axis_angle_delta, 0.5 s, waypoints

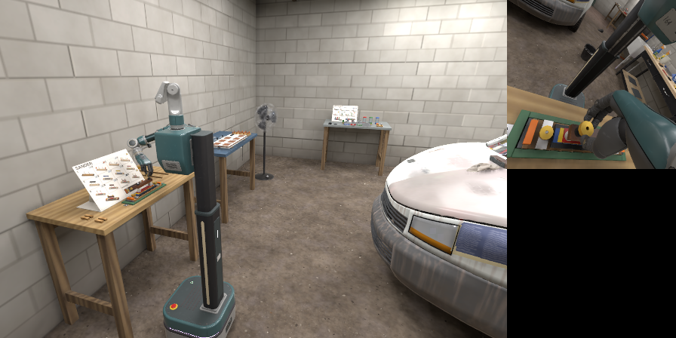R 451 -210 124, -1 1 -100, -94 34 1, 18, tips 15 27 124, 24 62 126, 6 59 125, -10 43 56, -22 42 51. Base. Camera -759 1225 768, 29 -90 -33, -95 -30 0

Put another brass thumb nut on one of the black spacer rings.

position: 0.1 0.0 -0.8; gripper: 0.3; thumb: 0.2 1.6 -0.4; index: -0.2 -1.0 -0.3; middle: 0.1 -0.4 -0.1; ring: 0.0 0.0 0.0; little: 0.1 -0.1 0.1
